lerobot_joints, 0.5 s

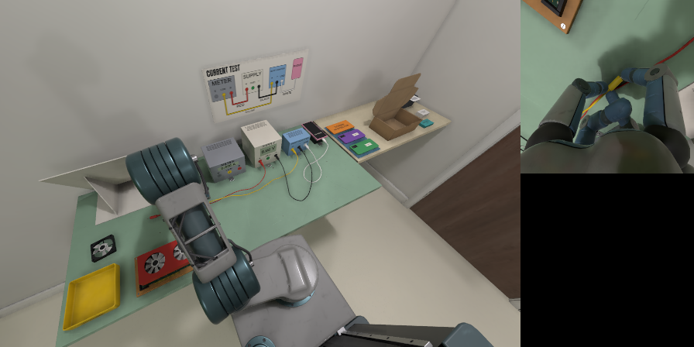R joints -76 70 32 108 7 41 10, 475 166 29, -1 -10 -100, 99 -15 0, 1, tips 0 -11 158, 45 0 157, 0 9 157, 24 0 99. Torso joints 591. Base. Head -28 51. Camera 7 128 737, 55 -29 -78, -46 -89 0
{"j1.pos": -76.3, "j2.pos": 70.3, "j3.pos": 31.9, "j4.pos": 108.5, "j5.pos": 7.4, "j6.pos": 40.6, "j7.pos": 9.7, "grip.pos": 1, "thumb_x.pos": 0.0, "thumb_y.pos": -10.6, "thumb_z.pos": 158.2, "index_x.pos": 45.0, "index_y.pos": 0.0, "index_z.pos": 157.3, "middle_x.pos": 0.0, "middle_y.pos": 9.3, "middle_z.pos": 156.8, "ring_x.pos": 23.9, "ring_y.pos": 0.0, "ring_z.pos": 99.1, "t1.pos": 590.6, "forward.pos": 0.0, "left.pos": 0.0, "turn_left.pos": 0.0, "pan.pos": -27.6, "tilt.pos": 51.4}

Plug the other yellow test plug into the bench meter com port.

{"j1.pos": -75.9, "j2.pos": 69.8, "j3.pos": 28.1, "j4.pos": 108.3, "j5.pos": 7.9, "j6.pos": 44.5, "j7.pos": 9.1, "grip.pos": 0, "thumb_x.pos": 0.0, "thumb_y.pos": -1.9, "thumb_z.pos": 153.4, "index_x.pos": 45.2, "index_y.pos": 0.0, "index_z.pos": 157.4, "middle_x.pos": 0.0, "middle_y.pos": -5.1, "middle_z.pos": 147.3, "ring_x.pos": 24.0, "ring_y.pos": 0.0, "ring_z.pos": 98.7, "t1.pos": 590.6, "forward.pos": 0.0, "left.pos": 0.0, "turn_left.pos": 0.0, "pan.pos": -27.5, "tilt.pos": 51.4}
